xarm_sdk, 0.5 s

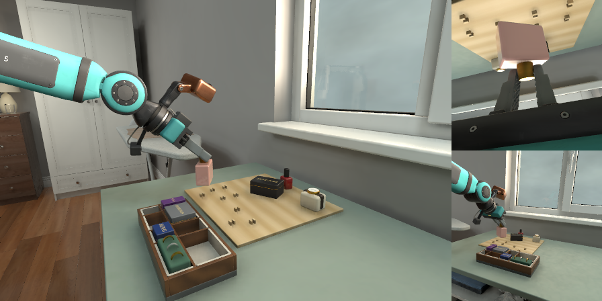R 778 129 152, 73 13 -68, -17 99 0, 21. Camera 685 -452 297, 24 94 -23, 97 -26 -3
arm.set_servo_cartesian([777.7, 129.4, 151.8, 179.7, 47.5, -170.3])
arm.set_gripper_position(159)

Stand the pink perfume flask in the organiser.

arm.set_servo_cartesian([695.2, 70.4, 151.3, 179.7, 47.3, -147.6])
arm.set_gripper_position(84)
